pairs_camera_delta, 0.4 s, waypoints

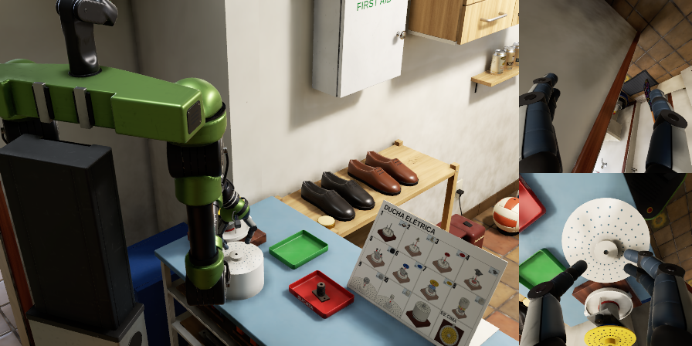R -72 213 1882, 1 87 49, -97 13 -20, 52, tips 0 -35 145, 12 34 147, -12 34 146. L -836 -43 2184, -19 56 81, -37 72 -59, 126, tips 0 75 145, 12 -74 147, -12 -74 147. Base. Camera 2129, -2 -87 -49

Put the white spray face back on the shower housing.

R: position x=+1 y=+18 z=+9 rotation rx=+0.4 ry=+0.1 rz=-0.3 thumb thumb_x=+0 thumb_y=+0 thumb_z=+0 index index_x=+0 index_y=+0 index_z=+0 middle middle_x=+0 middle_y=+0 middle_z=+0 | L: position x=+0 y=+0 z=+0 rotation rx=+0.1 ry=+0.0 rz=+0.1 | base forward=+0 left=+0 turn_left=+0.0
